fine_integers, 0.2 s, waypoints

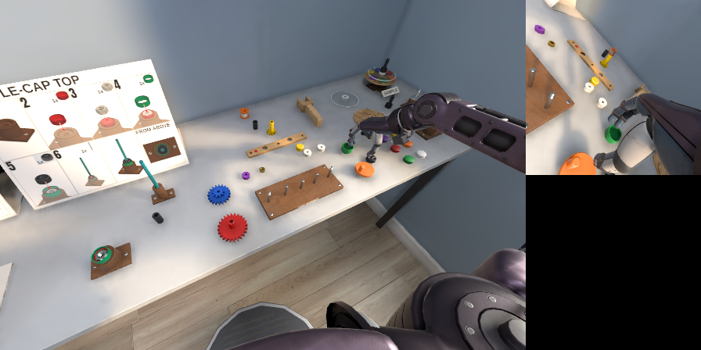R 467 -416 84, 0 1 -100, 93 36 0, 45, tips 12 10 104, 20 68 105, 5 68 105, -8 34 55, -17 33 50. Base. Head -16 52. Camera 122 -24 519, 59 -17 -79, -28 -96 0
46718,-41640,8375,-17751,-25828,-97,4521,1245,1035,10434,2009,6815,10535,549,6818,10532,-805,3383,5536,-1747,3298,4998,0,0,0,-2807,9072

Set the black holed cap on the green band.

47197,-46677,7431,-18048,-25758,-24,4528,1254,1005,10435,2007,6833,10536,546,6832,10533,-806,3383,5535,-1776,3298,4946,2,-3,0,-2801,9072
